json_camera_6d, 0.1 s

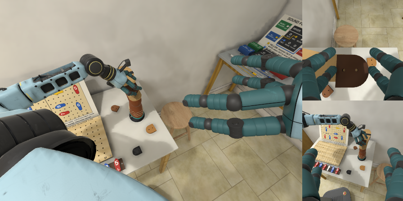R 107 -18 215, -61 -18 77, 72 -53 45, 112, tips 19 -66 131, 19 66 131, -19 66 131, -19 -66 131. L -81 -71 666, 58 25 78, 43 72 -55, 55, tips 19 35 131, 19 -36 131, -19 -36 131, -19 36 131. Base. Camera 1564, 0 -60 -80
{"right": {"position": [0.107, -0.018, 0.215], "rotation": [-0.327, -0.831, -0.451, 0.724, -0.527, 0.446], "gripper": 0.112, "thumb": [0.019, -0.066, 0.131], "index": [0.019, 0.066, 0.131], "middle": [-0.019, 0.066, 0.131], "ring": [-0.019, -0.066, 0.131]}, "left": {"position": [-0.081, -0.071, 0.666], "rotation": [0.694, -0.648, -0.313, 0.425, 0.721, -0.547], "gripper": 0.055, "thumb": [0.019, 0.035, 0.131], "index": [0.019, -0.036, 0.131], "middle": [-0.019, -0.036, 0.131], "ring": [-0.019, 0.036, 0.131]}, "base": [0.000, 0.000, 0.000]}

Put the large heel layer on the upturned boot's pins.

{"right": {"position": [0.107, -0.018, 0.214], "rotation": [-0.326, -0.830, -0.453, 0.723, -0.528, 0.446], "gripper": 0.112, "thumb": [0.019, -0.066, 0.131], "index": [0.019, 0.066, 0.131], "middle": [-0.019, 0.066, 0.131], "ring": [-0.019, -0.066, 0.131]}, "left": {"position": [-0.074, -0.072, 0.671], "rotation": [0.693, -0.648, -0.316, 0.426, 0.721, -0.546], "gripper": 0.055, "thumb": [0.019, 0.036, 0.131], "index": [0.019, -0.036, 0.131], "middle": [-0.019, -0.029, 0.130], "ring": [-0.019, 0.029, 0.130]}, "base": [0.000, 0.000, 0.000]}
